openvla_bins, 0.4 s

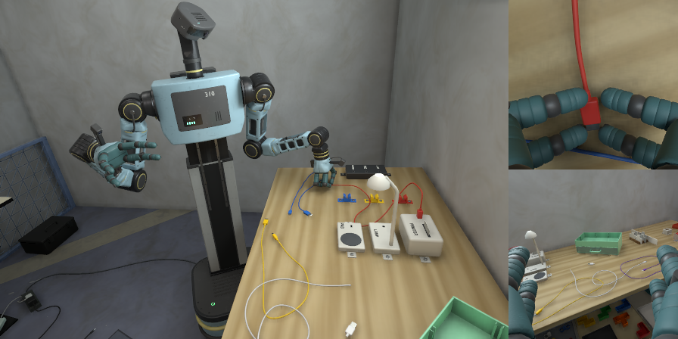R -304 -15 748, 84 21 -50, -53 51 -68, 112, tips 19 -66 131, 19 66 131, -19 66 131, -19 -66 131. L 298 74 1211, 23 91 35, -52 42 -74, 9, tips 19 13 108, 19 -12 108, -19 -13 108, -19 12 108. Base. Camera 617, -11 -90 -43

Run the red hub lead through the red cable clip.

128 128 128 128 128 128 255 128 128 128 128 128 128 128 128 128 128 128 128 129 128 128 128 128 128 50 128 130 128 128 128 128 128 128 128 128 128 127 128 128 128
